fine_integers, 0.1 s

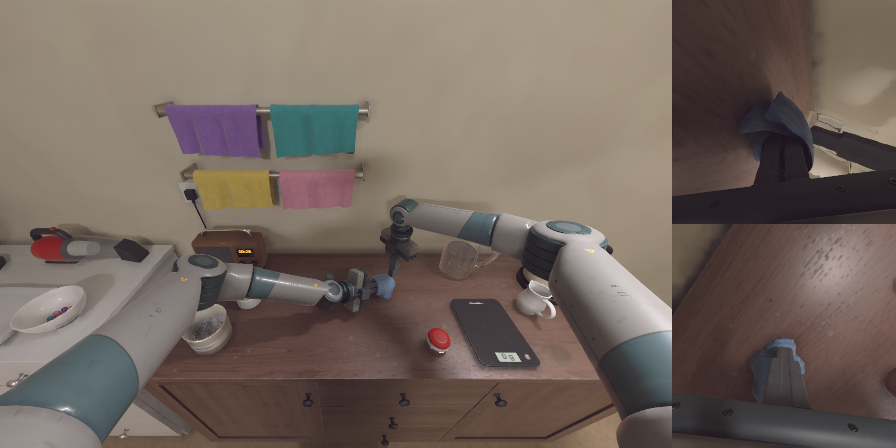R 711 -207 184, 0 0 -100, -85 -53 0, 0. L 691 -176 144, 49 -77 -40, 49 -14 86, 3. Base. Head 0 35. Camera 145 -1 801, 82 0 -58, 0 -100 0
71141,-20666,18420,-27473,15196,21,0,69140,-17587,14418,17855,8751,1405,290,0,0,0,3,6097

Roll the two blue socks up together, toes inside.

70962,-20424,15788,-27496,15154,17,353,69144,-17582,14420,17851,8757,1401,352,-9,10,0,-15,6096
